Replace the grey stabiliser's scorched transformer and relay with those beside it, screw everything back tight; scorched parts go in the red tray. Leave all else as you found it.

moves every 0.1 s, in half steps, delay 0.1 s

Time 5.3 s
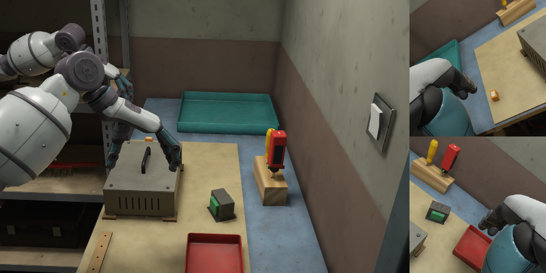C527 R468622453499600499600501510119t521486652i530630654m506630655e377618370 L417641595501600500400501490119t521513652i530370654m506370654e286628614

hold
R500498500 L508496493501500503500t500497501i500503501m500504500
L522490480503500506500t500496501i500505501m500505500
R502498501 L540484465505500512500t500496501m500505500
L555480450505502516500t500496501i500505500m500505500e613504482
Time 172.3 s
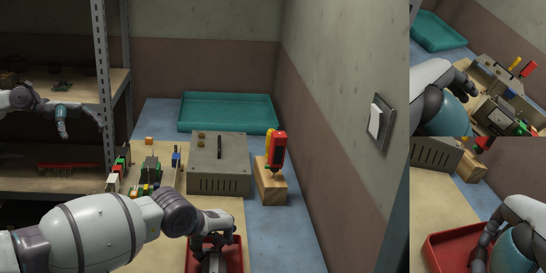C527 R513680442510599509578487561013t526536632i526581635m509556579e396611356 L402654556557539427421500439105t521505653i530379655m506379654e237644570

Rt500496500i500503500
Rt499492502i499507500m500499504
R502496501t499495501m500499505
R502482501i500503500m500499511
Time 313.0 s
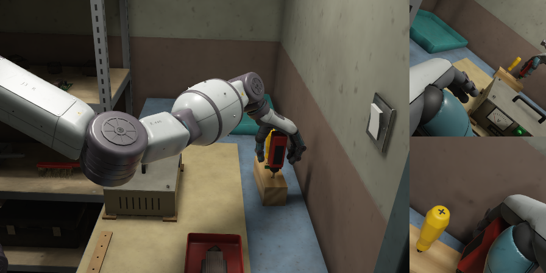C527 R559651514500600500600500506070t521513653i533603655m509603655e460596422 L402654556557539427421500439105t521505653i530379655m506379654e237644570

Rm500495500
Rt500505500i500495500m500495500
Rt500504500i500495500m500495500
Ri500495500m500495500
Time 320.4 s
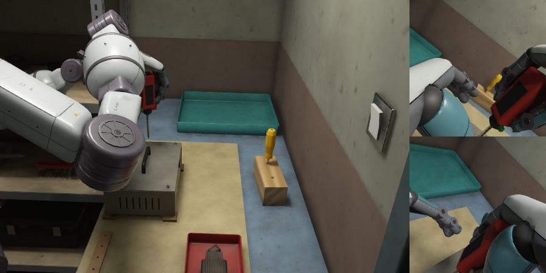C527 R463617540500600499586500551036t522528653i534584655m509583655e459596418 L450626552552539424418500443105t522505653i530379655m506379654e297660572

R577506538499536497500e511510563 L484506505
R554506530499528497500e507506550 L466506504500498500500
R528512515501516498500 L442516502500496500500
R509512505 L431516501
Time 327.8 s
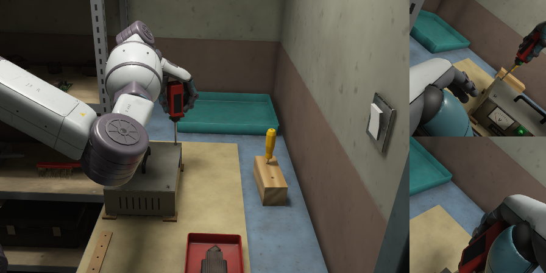C527 R481626546502600499596498526035t516528653i534581654m511586655e459600428 L402655555558539429422500437105t522505653i530379655m506379654e236645568

hold
R500514500499488502500t522537488
R500514500499468502500e500486466
R500512500499460502500e500482459
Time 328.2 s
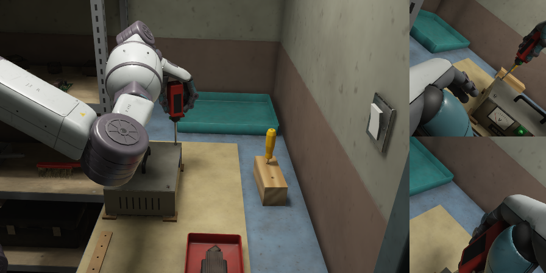C527 R481626546502600498595498531036t518528653i534582654m510585655e459600427 L402655555558539429422500437105t522505653i530379655m506379654e236645568

R499512502499460502500e497486460
R499512502500460500500t513536488i497482495m498482493e496488461
R499512502500462500500e496488466 L501502503
R500512500500478500500t505537488m498486494e498494478
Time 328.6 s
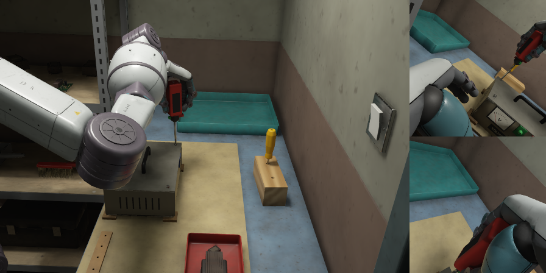C527 R481626546502600498580499560035t531527653i533584654m509580654e459595418 L402655555558539429422500437105t522505653i530379655m506379654e236645568

R502512501t501536489m499488495
R500512500501500503500t498536489m499489495
hold
Rt497536489
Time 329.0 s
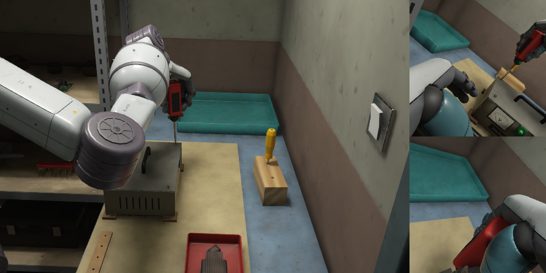C527 R481626547502600499574499568034t534527653i532585655m508578653e459594416 L402655555558539429422500437105t522505653i530379655m506379654e236645568

hold
R500504500500502500500t496535489
R500494500498504499500
R500484500t496535489m500488495
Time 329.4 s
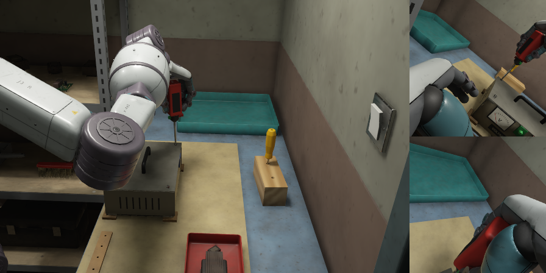C527 R481626547502600499574499567035t532527653i532585655m508579653e459594416 L402655555558539429422500437105t522505653i530379655m506379654e236645568

R500474500
R496468500
R487466499t498535489
R463476500499504502500
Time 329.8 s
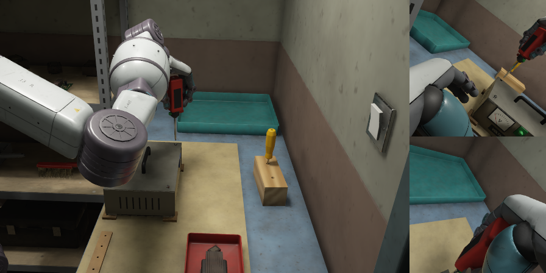C527 R481621547503600499575499566035t527528653i533585655m508582654e460593417 L403655556558539429422500437105t522505653i530379655m506379654e236645568

R435490503501506503500
R407500503500508500500e497516521
R391498504500510500500t499534490m500484494e498518533
R386498504499510502500e498524545
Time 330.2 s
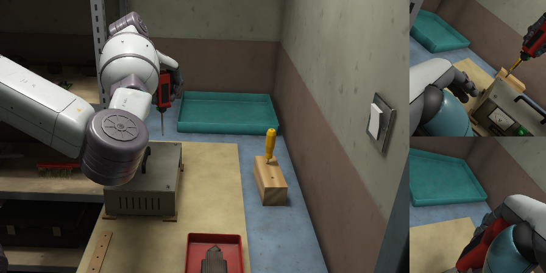C527 R468618547502600499578499563036t525528653i533585655m508583655e460594420 L403655556558539429422500437105t522505653i530379655m506379654e236645568

R392502505497510501500e497528551
R416504504497508501500e497524546
R439504503499506502500t500535489i499483495m499484493e496518537
R465516501499504502500e496516520
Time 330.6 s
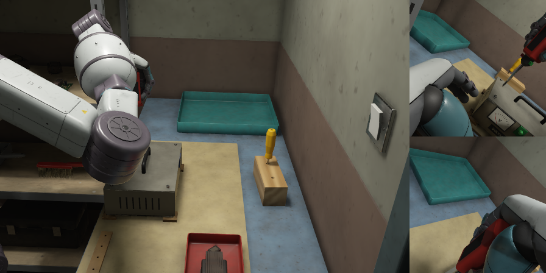C527 R446617548503600499582498557036t523527653i533584655m509583655e459599429 L402655556558539429422500437105t522505653i530379655m506379654e236645568

R484518500
hold
R500502500
hold
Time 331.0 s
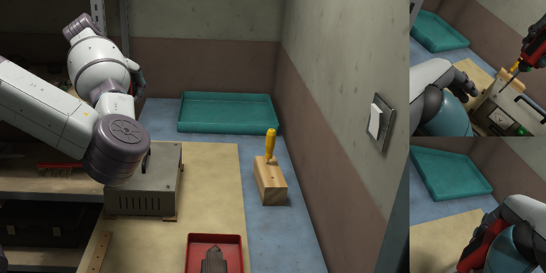C527 R441620548502600499583499556036t522527653i534583655m509583655e458602431 L402655556558539429422500437105t522505653i530379655m506379654e236645568

hold
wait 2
R500500500 L498500499
R503502499
hold
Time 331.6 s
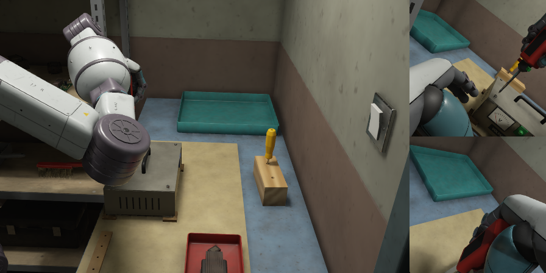C527 R442621548502600499583499556036t522527653i534583655m509583655e458602431 L402655555558539429422500437105t522505653i530379655m506379654e236645568

hold
hold
R501502498
R504504497502498501500
R504506497
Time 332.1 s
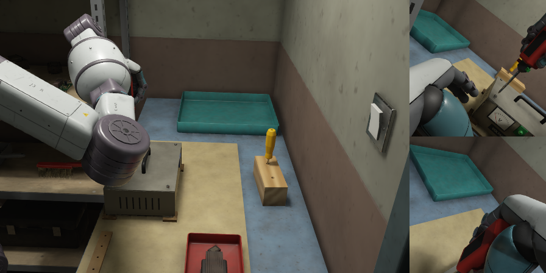C527 R442621548502600499583499556036t522527653i534583655m509583655e458602431 L402655555558539429422500437105t522505653i530379655m506379654e236644568

R501506498
R498506499
R500506500
R500508500
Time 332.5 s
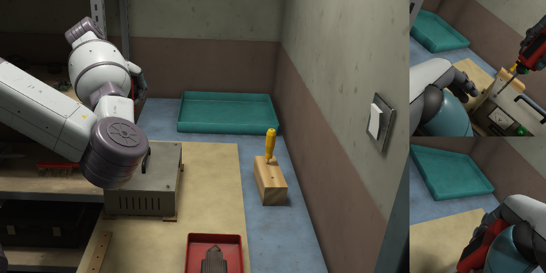C527 R442623547501600499583499556036t522527653i534583655m509583655e458602429 L402655555558539429422500437105t522505653i530379655m506379654e236644568

R500508500
R498508499
R498510499
R500512500
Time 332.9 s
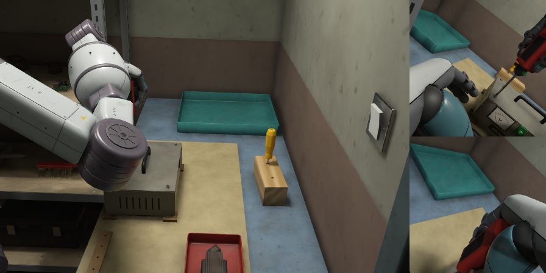C527 R442624547501600500583499556036t521527653i534583655m509583655e457603428 L402655555558539429422500437105t522505653i530379655m506379654e236644568

R500514500
hold
R500514500
hold
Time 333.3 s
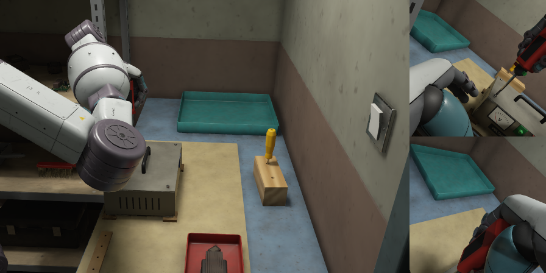C527 R442625547502600500583499556036t521528653i534583654m509584654e457603428 L402655555558539429422500437105t522505653i530379655m506379654e236644568

hold
R500514500
hold
R500516500
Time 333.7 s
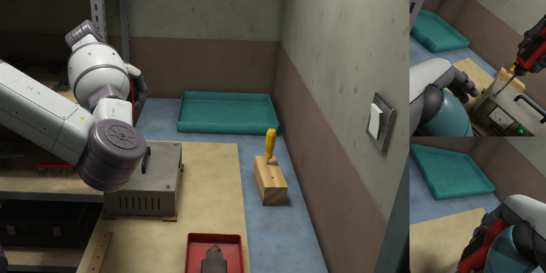C527 R442625547502600500583499556036t520528653i534583654m509584654e457603428 L402655555558539429422500437105t522505653i530379655m506379654e236644568

hold
hold
L502500501
hold
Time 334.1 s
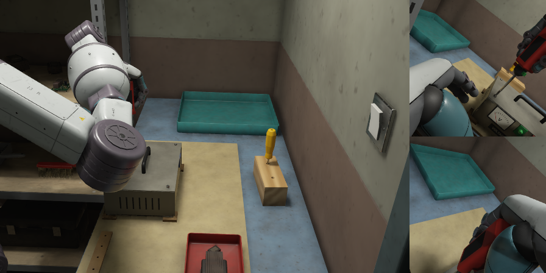C527 R442625547502600500583499556036t520528653i534583654m509584654e457603428 L402655555558539429422500437105t522505653i530379655m506379654e236644568

R501516498
hold
hold
R500516500
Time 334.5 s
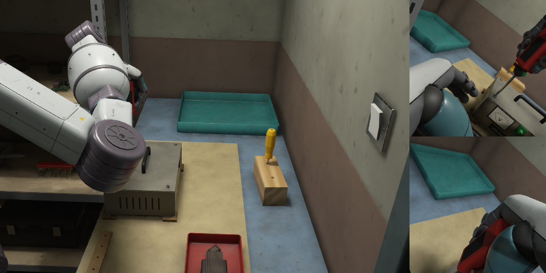C527 R442625547502600500583499556036t520528653i534583654m509584654e457603428 L402655555558539429422500437105t522505653i530379655m506379654e236644568

hold
hold
R500516500
hold
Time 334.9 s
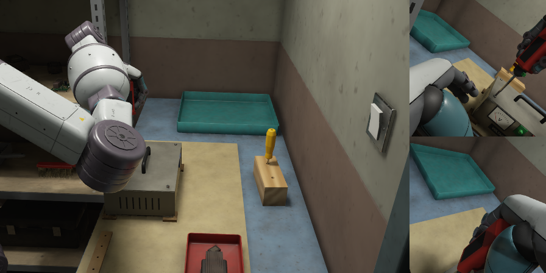C527 R442625547502600500583499556036t520528653i534583654m509584654e457604428 L402655555558539429422500437105t522505653i530379655m506379654e236644568

R500516500
Rt504535490
R500516500
hold
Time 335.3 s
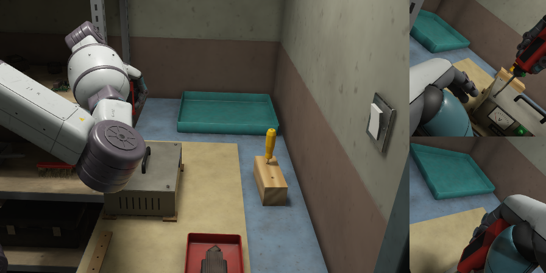C527 R442626547502600500583499556036t520528653i534583654m509584654e457604428 L402655555558539429422500437105t522505653i530379655m506379654e236644568

hold
R503518499t509535490m499481493
hold
Rt511534490
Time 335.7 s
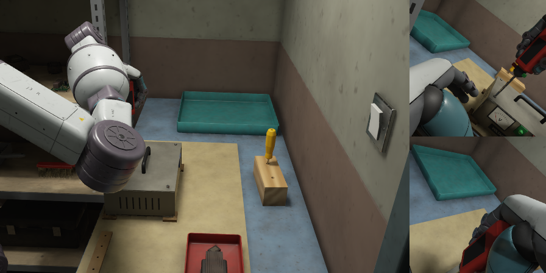C527 R442626548502600501582498558035t513528652i534581654m510586654e457604428 L402655555558539429422500437105t522505653i530379655m506379654e236644568

hold
hold
hold
hold
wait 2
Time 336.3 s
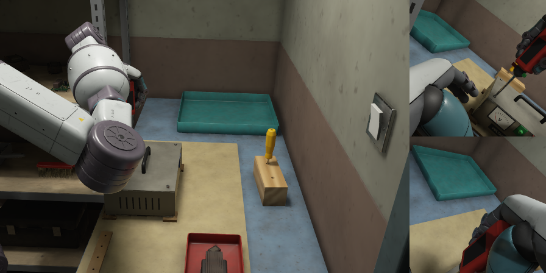C527 R442626548502600501582498558035t514528652i534581654m510586654e457604427 L402655555558539429422500437105t522505653i530379655m506379654e236644568

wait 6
L504500502
hold
hold
hold
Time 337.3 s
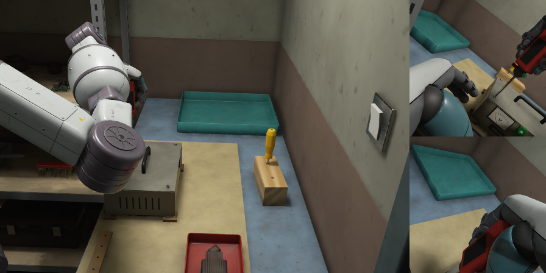C527 R442626548502600501582498558035t514528652i534581654m510586654e457604427 L402655555558539429422500437105t522505653i530379655m506379654e236645568

R501516498498486499500
R501514498498468499500
R501514498499462502500e504476456
R500514500499464502500e502478460
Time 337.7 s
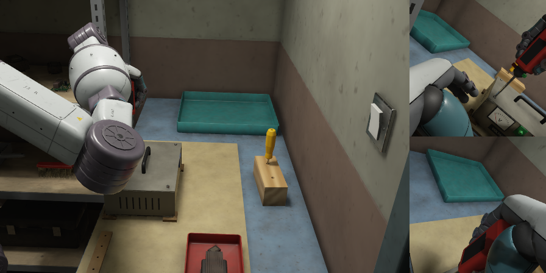C527 R442626548502600500572498569036t518528653i534582654m509585654e457602424 L402655555558539429422500437105t522505653i530379655m506379654e236645568

R500514500500478500500t503535490m499482494e499488472 L502502501
R500514500500492500500
hold
hold
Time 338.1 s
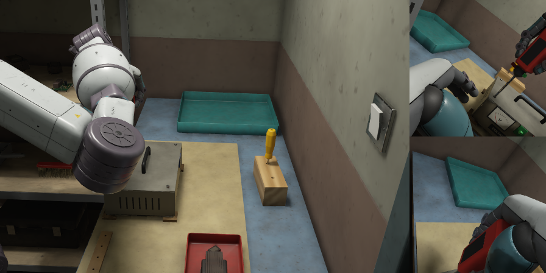C527 R442626548502600500562499578036t519528653i534583654m510584654e458598419 L402655555558539429422500437105t522505653i530379655m506379654e236645568

R501504498t502534490
R501494498500502500500
R500482500
R498470499t501534489
R498466492500498500500
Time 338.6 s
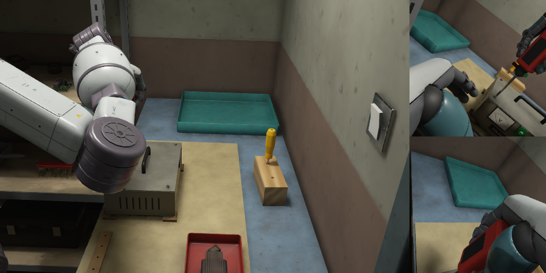C527 R442625548502600500563499578036t518528653i534582654m510585655e458598420 L402655556558539429422500437105t522505653i530379655m506379654e236645568

R499470477500492500500
R500480443500482500500
R497492409499474502500
R496498391499468502500
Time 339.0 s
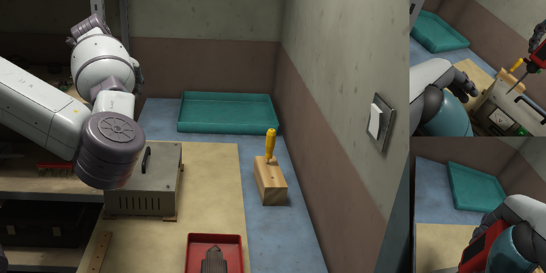C527 R442618544503600500559498580035t516528652i534582654m510585655e458593412 L402655556558539429422500437105t522505653i530379655m506379654e236645568

R496500386500466500500
R496500388500466500500
R496500391499466502500
R498500392499466502500t502534490
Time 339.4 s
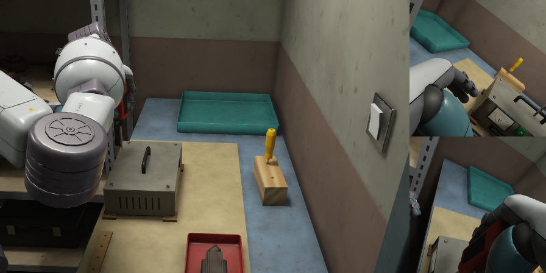C527 R442618521503600501539498592035t516528652i534582654m510585655e448578380 L402655555558539429422500437105t522505653i530379655m506379654e236645568

R497498389499466502500
R499498390501468503500
R499500406501472503500
R500506429499478502500
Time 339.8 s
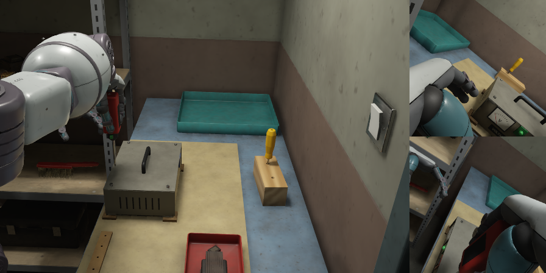C527 R441617495503600501511498599035t514528652i534581654m510585655e431552355 L402655556558539429422500437105t522505653i530379655m506379654e236645568

R500514459499488502500
R502518483499496502500
R500512496
hold
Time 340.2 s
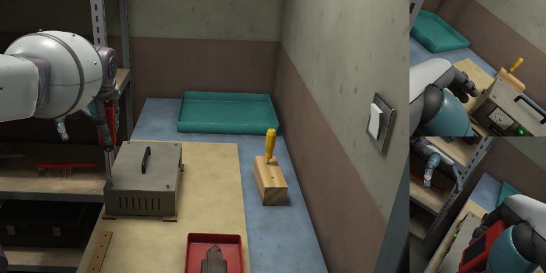C527 R441620485502600502501498600035t514528652i534581654m510585655e423542349 L402655556558539429422500437105t522505653i530379655m506379654e236645568

hold
hold
hold
hold
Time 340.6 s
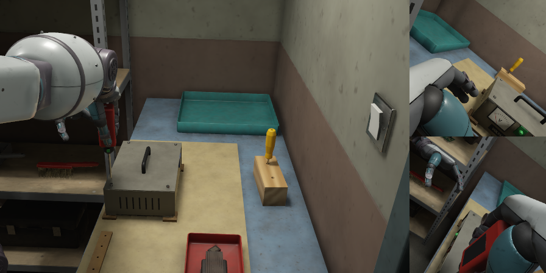C527 R440620484502600502501498600035t514528652i534581654m510585655e423542349 L402655556558539429422500437105t522505653i530379655m506379654e236645568

hold
L498500499
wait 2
R500500500500498500500
R498504499501494498500
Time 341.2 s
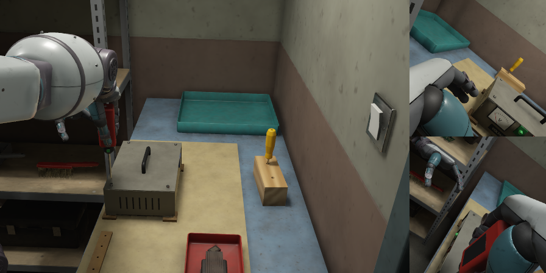C527 R440620484502600502501498600035t514528652i534581654m510585655e423542349 L402655555558539429422500437105t522505653i530379655m506379654e236645568

R496508498504490497500
R495508497503492499500
R496506498
R500506500
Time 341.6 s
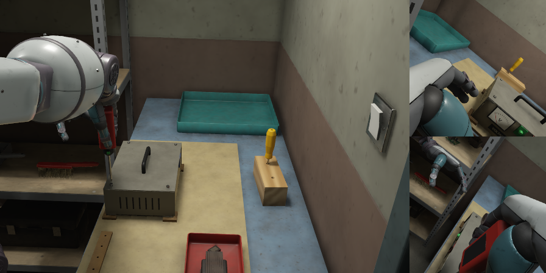C527 R440622484502600503496497600035t514528652i534581654m510585655e422541349 L402655555558539429422500437105t522505653i530379655m506379654e236645568

R500506500
R500508500
R500508500
R498508499
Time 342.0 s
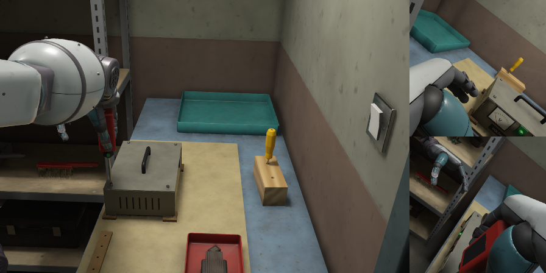C527 R440624484502600503495497600035t514528652i534581654m510585655e423542349 L402655555558539429422500437105t522505653i530379655m506379654e236645568

R498510499
R500512500
R500514500
R501514498i498487496m498480492
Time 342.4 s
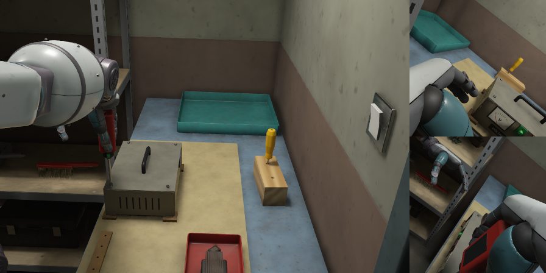C527 R440624484503600503495497600035t513528652i534581654m510586655e423542349 L402655555558539429422500437105t522505653i530379655m506379654e236644568

hold
R501514498
R501514498
hold
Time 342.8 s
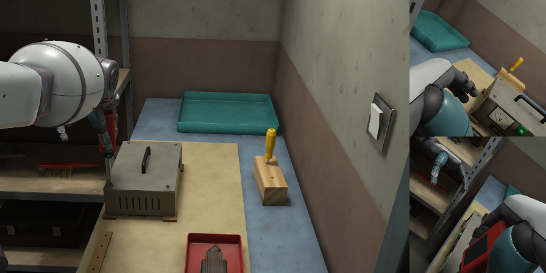C527 R440625484503600503495497600035t512528652i534581654m510586655e423542349 L402655555558539429422500437105t522505653i530379655m506379654e236644568

R501514498 L502500501
Rt507533491
R501516498
hold
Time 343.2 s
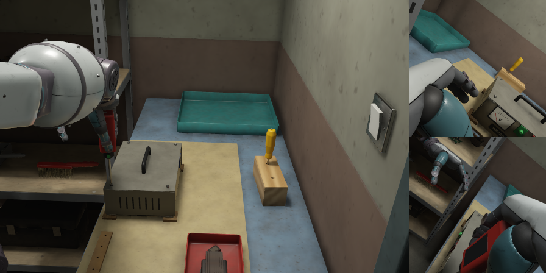C527 R440625484503600503495497600035t512528652i534581654m510586655e423543349 L402655556558539429422500437105t522505653i530379655m506379654e236644568

Rt512534491i498486496
hold
hold
hold
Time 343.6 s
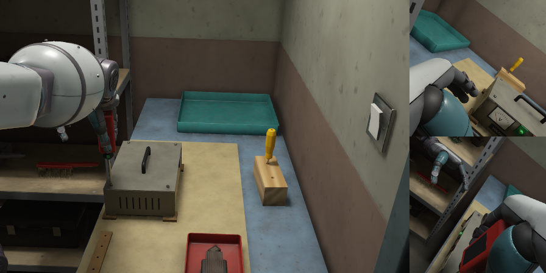C527 R440625484503600503495497600035t514528652i534581654m509585655e423543349 L402655555558539429422500437105t522505653i530379655m506379654e236644568

R502516501
hold
R501516498
R501516498
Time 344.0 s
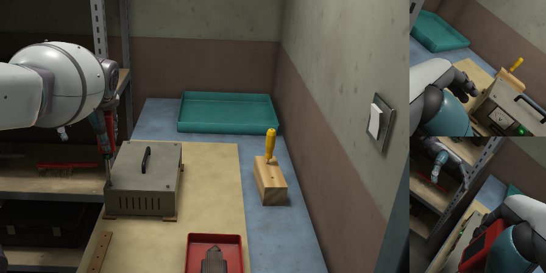C527 R440625484503600503495497600036t517528653i534582654m509585654e423543349 L402655555558539429422500437105t522505653i530379655m506379654e236644568

hold
R500516500
hold
R501518498
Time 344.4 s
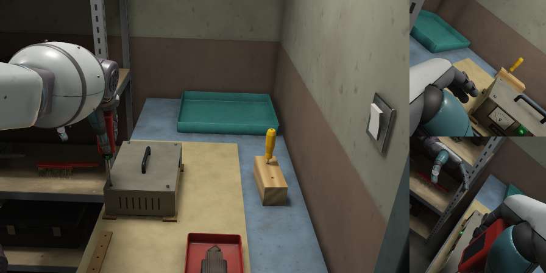C527 R440625484503600503495497600036t517528653i534582654m509585654e423543349 L402655555558539429422500437105t522505653i530379655m506379654e236644568

hold
hold
R503518499
hold
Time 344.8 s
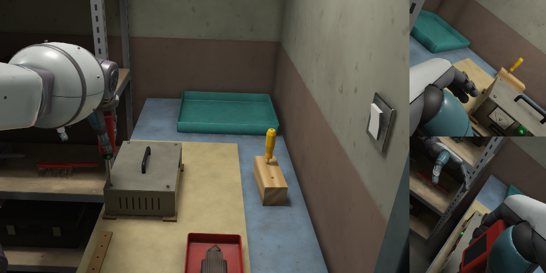C527 R439626484503600503495497600035t513528652i534581654m510586655e423543349 L402655556558539429422500437105t522505653i530379655m506379654e236644568

hold
hold
hold
hold
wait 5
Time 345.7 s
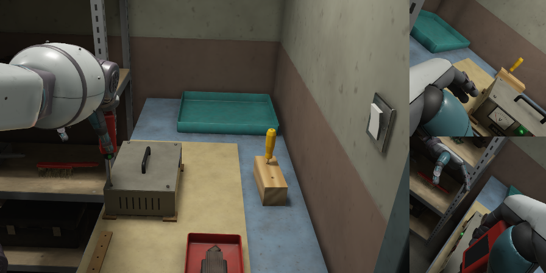C527 R439626484503600503494497600034t510529651i534580654m510587655e423543349 L402655556558539429422500437105t522505653i530379655m506379654e236644568

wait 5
L504500500
hold
hold
hold
R504516497500486500500
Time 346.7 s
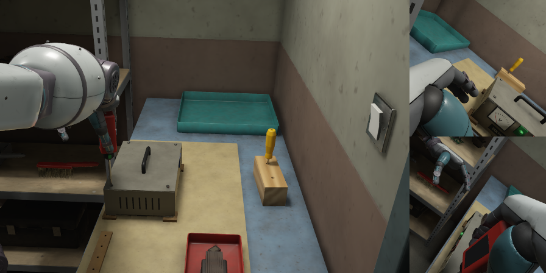C527 R440626484503600503494497600034t510529651i534580654m510587655e423543349 L402655556558539429422500437105t522505653i530379655m506379654e236645568

R502514496500468500500
R502514496499462502500
R501514498499464502500
R501516498499478502500
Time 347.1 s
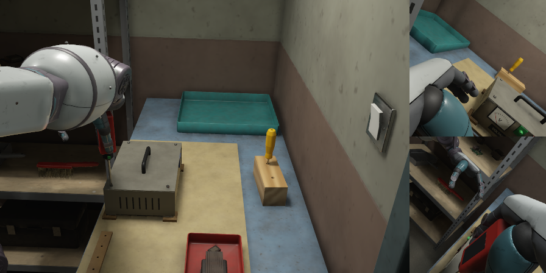C527 R440626484502600504472497596036t517528653i534582654m509585654e425546351 L402655555558539429422500437105t522505653i530379655m506379654e236645568

R500516500501492503500
R500516500
hold
R500514500
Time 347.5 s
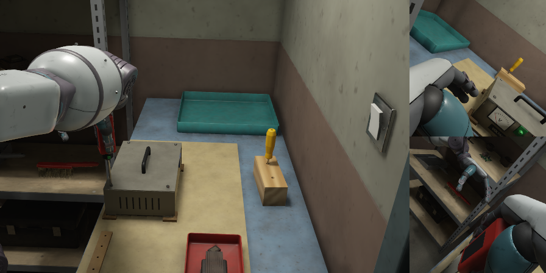C527 R440625484502600504466497594036t519527653i534582654m509584654e427548352 L402655555558539429422500437105t522505653i530379655m506379654e236645568

R500506500500502500500
R500496500500504500500
R500484500
R502470501502502501500
